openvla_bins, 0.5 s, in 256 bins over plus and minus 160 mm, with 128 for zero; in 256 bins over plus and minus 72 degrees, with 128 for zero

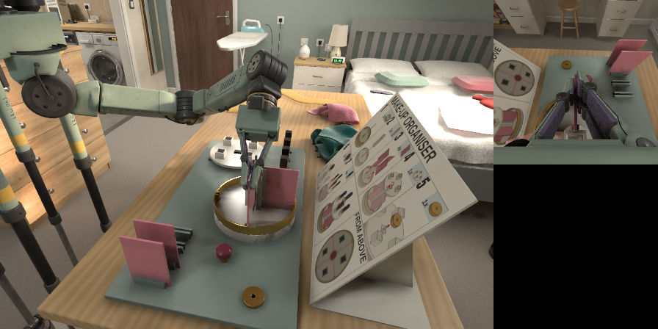R 6 30 527, -15 94 -30, -98 -11 15, 3. Base. Camera 458, 1 -85 -52

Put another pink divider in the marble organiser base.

128 137 133 128 129 128 0 128 128 128
